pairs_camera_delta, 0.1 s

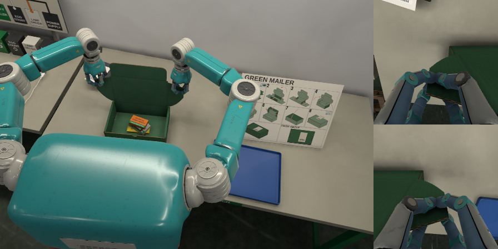R -27 -140 1245, -6 61 79, 65 63 -43, 1, tips 0 -7 121, 8 0 121, 0 8 122, -8 0 121. L -371 -174 1243, -7 60 79, 76 -48 43, 2, tips 0 7 121, 8 0 121, 0 -8 121, -8 0 121. Base. Camera 1983, 6 -57 -82

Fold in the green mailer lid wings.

R: position x=-2 y=+3 z=-3 rotation rx=-0.3 ry=+2.8 rz=+3.6 grip=-1 thumb thumb_x=+0 thumb_y=+17 thumb_z=-12 index index_x=-24 index_y=+0 index_z=-17 middle middle_x=+0 middle_y=-25 middle_z=-20 ring ring_x=+24 ring_y=+0 ring_z=-18 | L: position x=+0 y=+3 z=-3 rotation rx=+0.7 ry=-2.7 rz=-3.6 grip=-2 thumb thumb_x=+0 thumb_y=-18 thumb_z=-15 index index_x=-27 index_y=+0 index_z=-22 middle middle_x=+0 middle_y=+27 middle_z=-22 ring ring_x=+27 ring_y=+0 ring_z=-23 | base forward=+0 left=+0 turn_left=+0.0
